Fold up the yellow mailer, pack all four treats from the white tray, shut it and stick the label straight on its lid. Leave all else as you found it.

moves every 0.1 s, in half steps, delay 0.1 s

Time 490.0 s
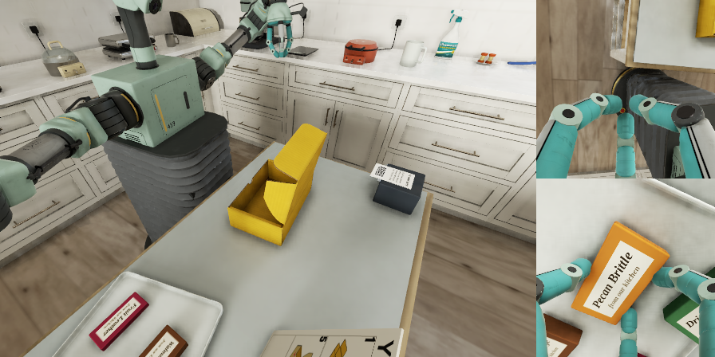C540 R424631256500600500411500545061t500455646i528521645m471521645e382567313 L510556494508597475506475403010t500513646i511493646m489493646e487538563

Rt500508499i506495501m494495501
Rt500507500i506496501m494496501
R500492503t500506500i506498501m494498501
R500468503t500505499
R501440506500502500500t500505499i504499500m496499500
R510416524500508500500
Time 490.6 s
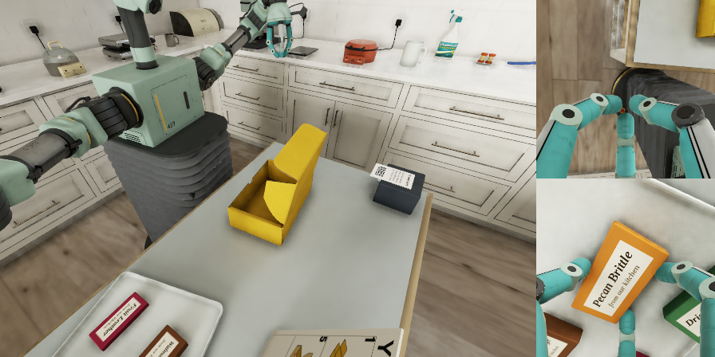C540 R424630256500600500411500545068t500454647i534522647m466522647e382567313 L510556494508597475506475403010t500513646i511493646m489493646e487538563

R520410551500516500500t500506499i500496499m499496499
R535424585498524499500t500510498i497494499m502494499
R545444609500532497500t500511498i496492499m504492499
R551460624500536497500
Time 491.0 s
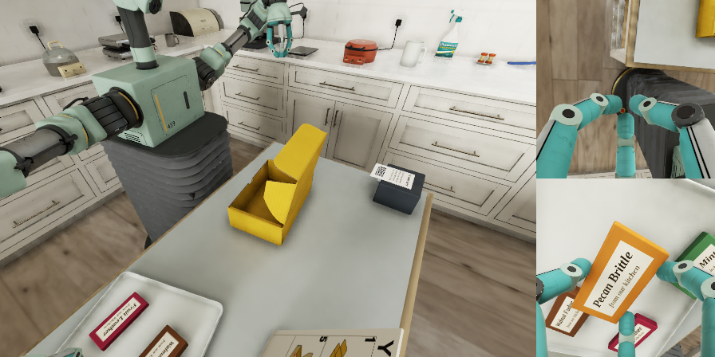C540 R428617262500600500414501552069t500455647i534522646m465522646e378561314 L510556494508597475506475403010t500513646i511493646m489493646e487538563

R555466626500540497500t500509499i497493499m503493499
R556468627500540497500i499493499m501494499
R556468627501540496500t500508499i500494500m500494500
R555470629502540497500t500508499i500495500m500495500
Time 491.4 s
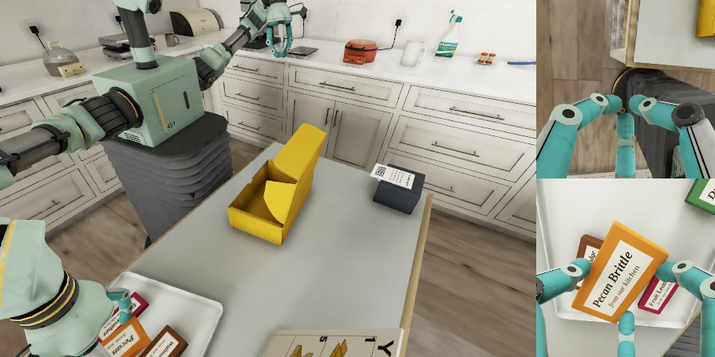C540 R437611283502600498428503569068t500455647i534521646m466521646e373560314 L510556494508597475506475403010t500513646i511493646m489493646e487538563

R556474627502540497500e526480502
R558478628502540497500
R561484628501540496500
R562488626501540496500
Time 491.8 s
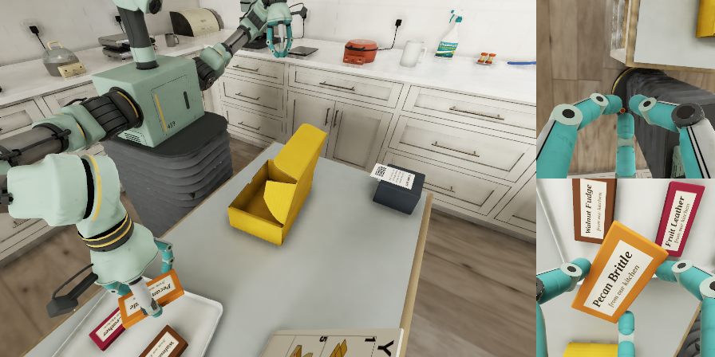C540 R447607304503600498445504584069t500454647i535521647m465521647e376558314 L510556494508597475506475403010t500513646i511493646m489493646e487538563

R565494626502540497500
R565496626504540495500
R565498626504538495500
R563498625502538494500
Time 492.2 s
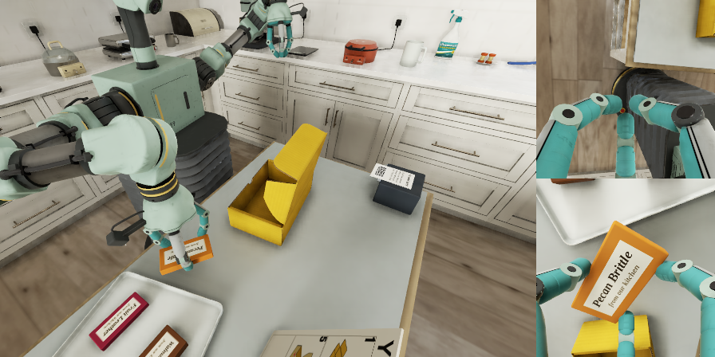C540 R458606325505600497466504594069t500454647i535521647m465521647e386556315 L510556494508597475506475403010t500513646i511493646m489493646e487538563

R566500624502540497500
R567500622502540497500
R571500620502540497500
R572500619502540494500e617492540
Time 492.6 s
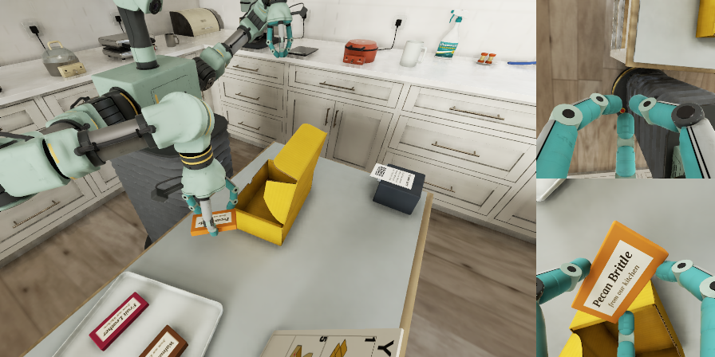C540 R469606346506600497488504599069t500454647i535521647m465521647e403554317 L510556494508597475506475403010t500513646i511493646m489493646e487538563

R576502617502540494500e619496547
R577502615504540495500e619496557
R581502613504540495500
R582500611504538495500
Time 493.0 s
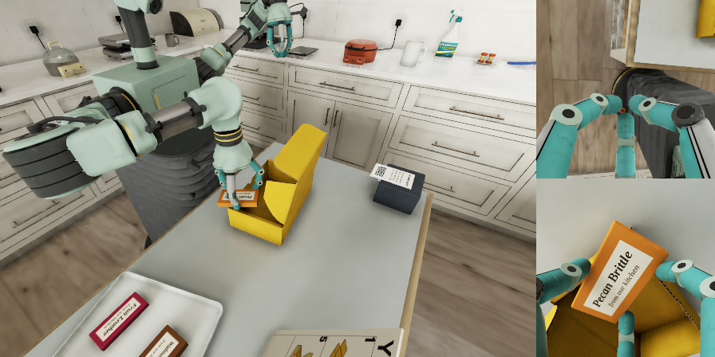C540 R482607365507600496511503599069t500454647i535521647m465521647e423553325 L510556494508597475506475403010t500513646i511493646m489493646e487538563

R584502610504538495500
R580510605504536495500
R574522593502534497500
R553538560503524500500
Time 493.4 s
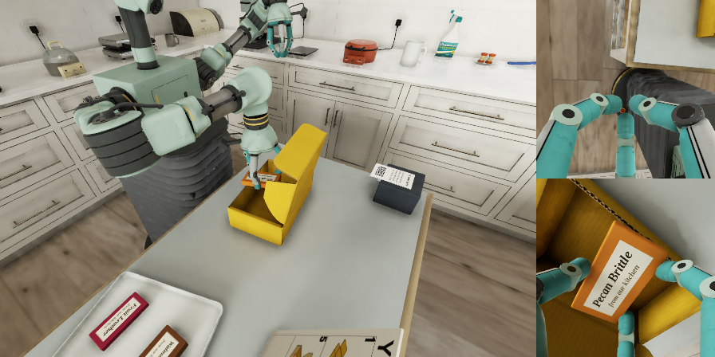C540 R497608384508600496533501594069t500454647i535521647m465521647e442553337 L511556494508597475506475403010t500513646i511493646m489493646e487538563

R532548528
R512540504502504501500
hold
hold
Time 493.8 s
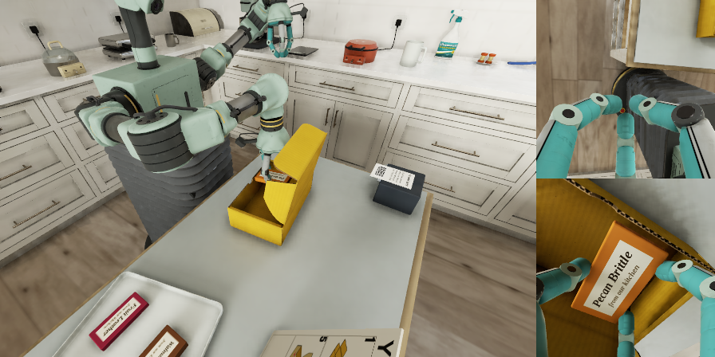C540 R504615392507600496543501590069t500454647i535521647m465521647e450558344 L511556494508597475506475403010t500513646i511493646m489493646e487538563

hold
hold
hold
hold
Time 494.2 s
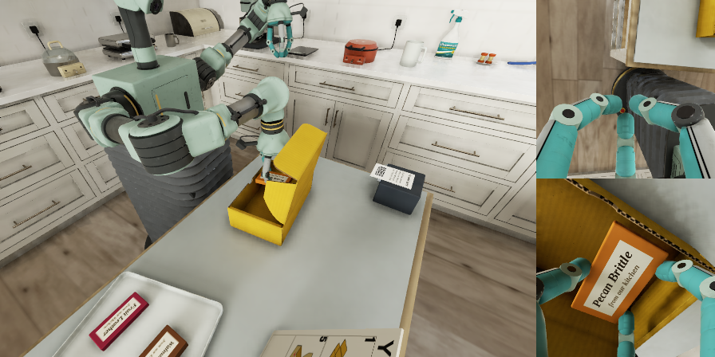C540 R504616392507600496543501590069t500454647i535521647m465521647e450559344 L510556494508597475506475403010t500513646i511493646m489493646e487538563

hold
R496498495
hold
hold
hold
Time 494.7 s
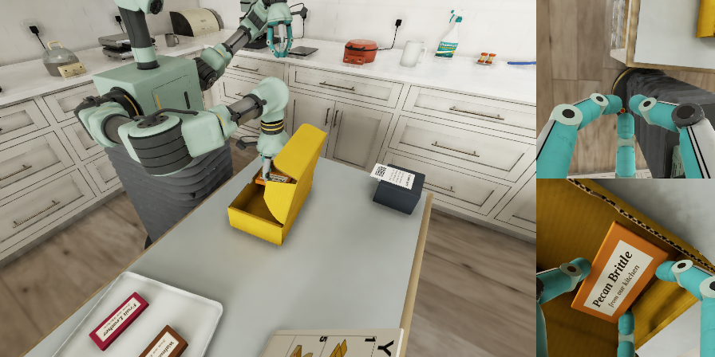C540 R504616391507600496543501590069t500454647i535521647m465521647e450559344 L511556494508597475506475403010t500513646i511493646m489493646e487538563

hold
R502522497502500501500
R506546495502500504500
R510568493504500505500
R510568493504500505500
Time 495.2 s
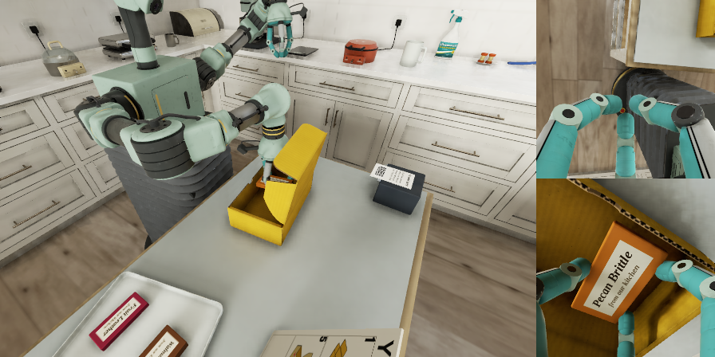C540 R505621391506600497543501590069t500454647i535521647m465521647e451561344 L510556494508597475506475403010t500513646i511493646m489493646e487538563

R509558494502500504500
R505542496502500504500t500506500i500497500m500497500
R501524498t500502500i500499500m500499500
R498510499t500499500i501500500m499500500
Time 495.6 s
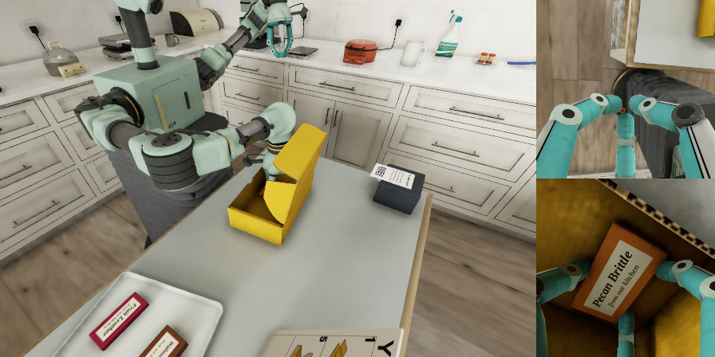C540 R507630390503600498543500590069t500454647i535521647m465521647e452568344 L511556494508597475506475403010t500513646i511493646m489493646e487538563

Rt500498500i502501500m498501500
Rt500497500i504502500m497502500
Rt500496500i505502500m496502500
Rt500494500i511505500m492504500
Rt500497500i512506500
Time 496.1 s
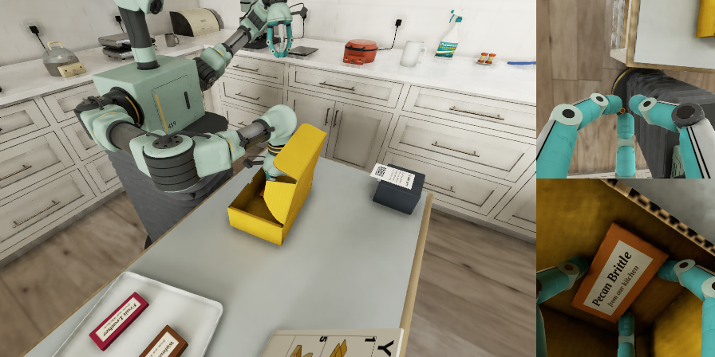C540 R507631390503600498543500590075t500450647i537522646m462523647e452569344 L511556494508597475506475403010t500513646i511493646m489493646e487538563

Rt500500499i511505500
Ri508504500
R497494500t500501500
R493472503500500497500m499500500
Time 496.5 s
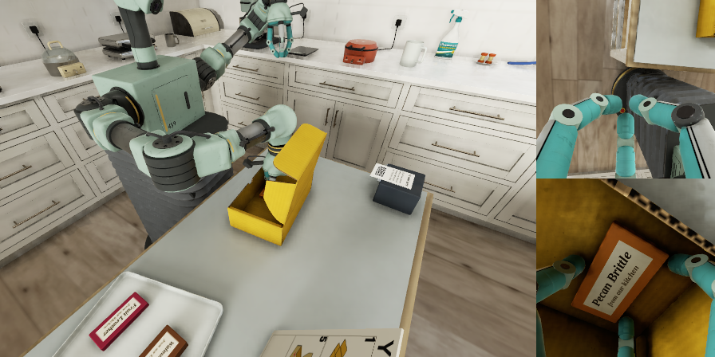C540 R507631390503600498543500590089t500448646i547527646m456526647e452569344 L511556494508597475506475403010t500513646i511493646m489493646e487538563

R488444503497500493500i501500500
R481412506496500492500i497498500
R475394504496498492500t500495500i501501500m495503500
R461396486496490492500t500494500
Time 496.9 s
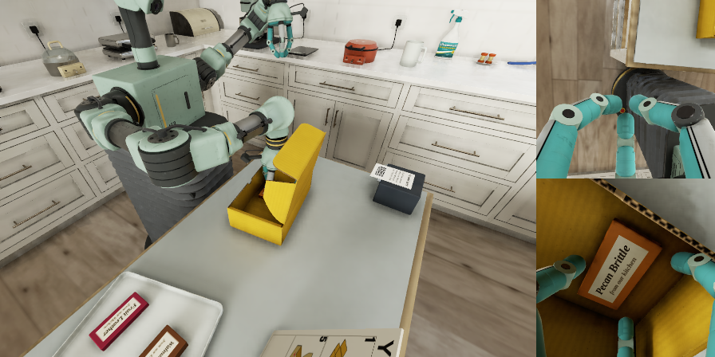C540 R506624390505600497543500590090t500448647i549528646m456526647e451565344 L511556494508597475506475403010t500513646i511493646m489493646e487538563

R445414460496480495500
R428444428498470499500i501500500
R421470408498462503500m499500500
R417486396498458506500 L497498498
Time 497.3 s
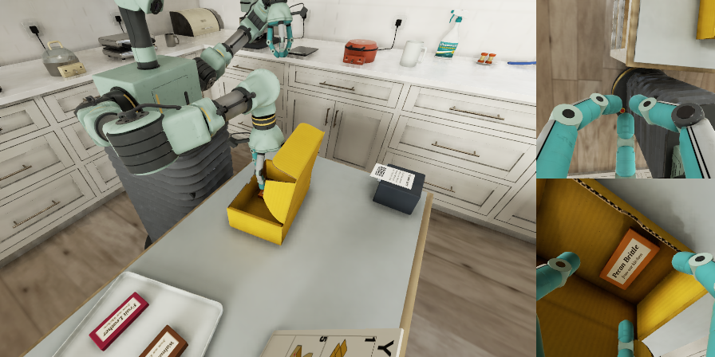C540 R498609386509599496534501594099t500443647i550529646m451529647e443555338 L511556494508597475506475403010t500513646i511493646m489493646e487538563

R416492395496458505500
R417494393498458506500i499500500
R420494393498456506500
R423496388498456506500
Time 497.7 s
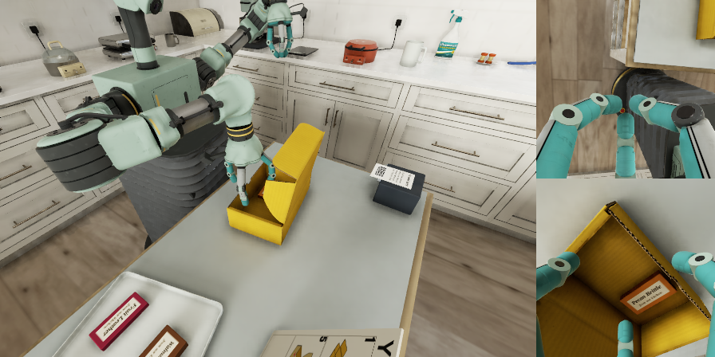C540 R485608368508600496511503599099t500442647i550529646m451528647e425553326 L511556494508597475506475403010t500513646i511493646m489493646e487539563

R427496386498456503500
R431498384498456503500
R437500383499456504500
R441502381498456506500
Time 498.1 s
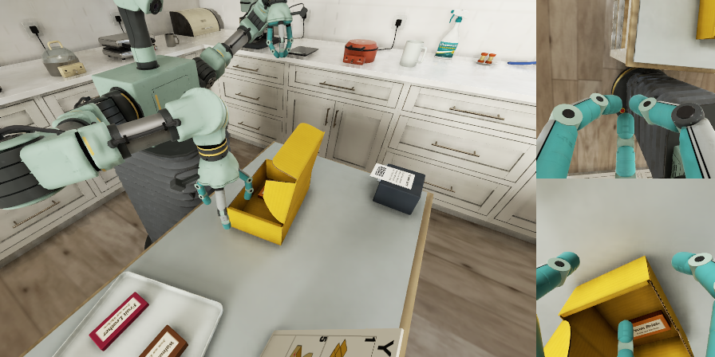C540 R472607349506600498485503599099t500442647i550529646m451528647e406554318 L510556494508597475506475403010t500513646i511493646m489493646e487539563

R444504380499456504500
R446506377498456503500
R449508376498456503500
R451512376498456503500
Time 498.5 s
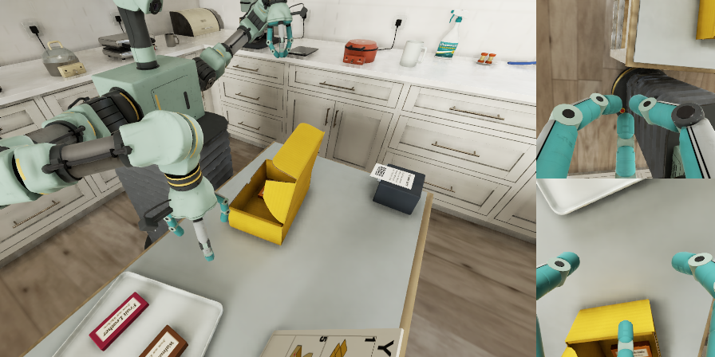C540 R463608329504600499460503592099t500442647i550529646m451528647e392556315 L510556494508597475506475403010t500513646i511493646m489493646e487539563

R453514377499456504500
R453518377499456504500
R456518377499456504500e481504499
R457520378498456503500e490498500
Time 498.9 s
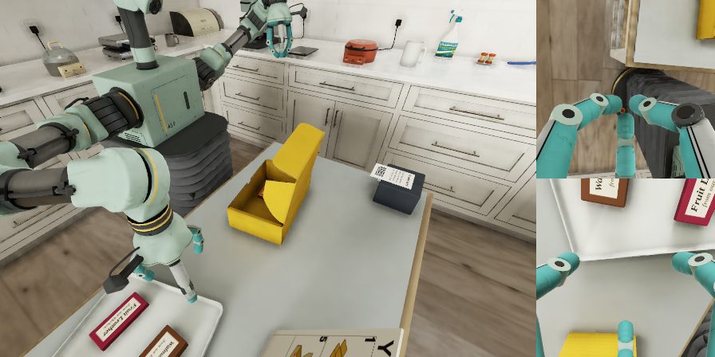C540 R455611308502600500439501579099t500442647i550529646m451528647e383558314 L510556494508597475506475403010t500513646i511493646m489493646e487539563

R461520383499458502500e503500500
R465516401499464502500
R473512424499472502500
R483504455
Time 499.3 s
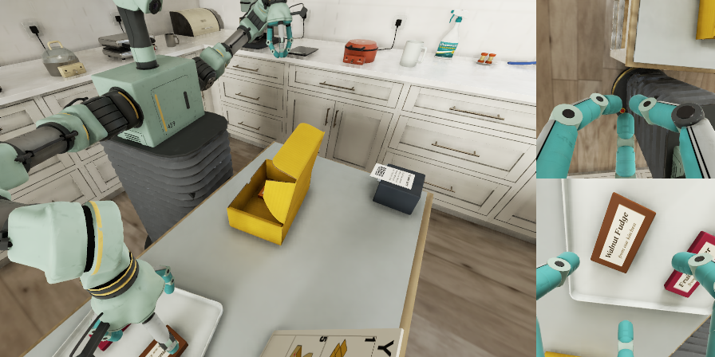C540 R448615288501600501421500562099t500442647i550529646m451528647e382558314 L510556494508597475506475403010t500513646i511493646m489493646e487539563

R492502480
hold
hold
hold
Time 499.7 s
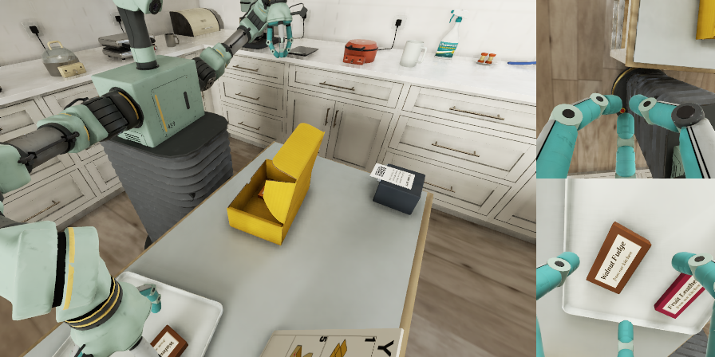C540 R446616282500600500417500556099t500442647i550529646m451528647e383559314 L510556494508597475506475403010t500513646i511493646m489493646e487539563

hold
hold
R499496504
R501496506
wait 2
